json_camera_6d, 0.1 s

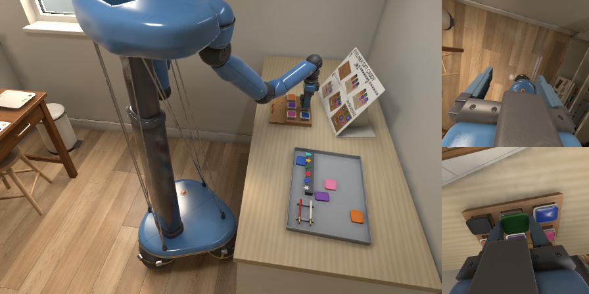R 436 -228 1633, 1 75 66, -16 66 -74, 54. L -352 -469 1841, -4 52 85, 99 11 -2, 94. Base. Camera 1840, -1 -74 -67
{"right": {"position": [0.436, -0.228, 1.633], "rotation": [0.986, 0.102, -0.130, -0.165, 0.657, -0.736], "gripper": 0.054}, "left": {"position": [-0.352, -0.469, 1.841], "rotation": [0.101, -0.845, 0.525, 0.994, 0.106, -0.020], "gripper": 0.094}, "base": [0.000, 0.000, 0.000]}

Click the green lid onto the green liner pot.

{"right": {"position": [0.435, -0.231, 1.641], "rotation": [0.986, 0.102, -0.130, -0.165, 0.659, -0.733], "gripper": 0.044}, "left": {"position": [-0.352, -0.469, 1.841], "rotation": [0.101, -0.845, 0.526, 0.994, 0.106, -0.020], "gripper": 0.094}, "base": [0.000, 0.000, 0.000]}
